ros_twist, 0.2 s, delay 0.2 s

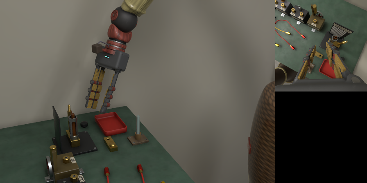R 680 45 157, 21 40 -89, 90 -43 2, 38. Camera 369 987 654, 18 -89 -42, -98 -20 1

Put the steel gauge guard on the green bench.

twist: {linear: {x: 0.093, y: 0.020, z: 0.022}, angular: {x: 0.22, y: -0.16, z: -0.59}}
gripper: {position: 0.039}
